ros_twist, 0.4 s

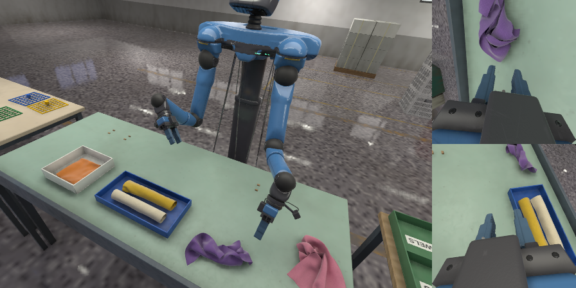R 492 -169 228, 38 68 -63, 91 -16 38, 36. L 681 336 92, 57 -12 -81, -81 8 -58, 32. Base. Camera 1186 326 824, -75 -31 -58, -43 90 8

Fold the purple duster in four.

right_twist: {linear: {x: 0.000, y: 0.000, z: 0.000}, angular: {x: 0.00, y: 0.00, z: 0.00}}
right_gripper: {position: 0.036}
left_twist: {linear: {x: 0.040, y: 0.005, z: -0.005}, angular: {x: -0.37, y: 0.13, z: 0.36}}
left_gripper: {position: 0.033}
cmd_vel: {linear: {x: 0.000, y: 0.000}, angular: {z: 0.000}}
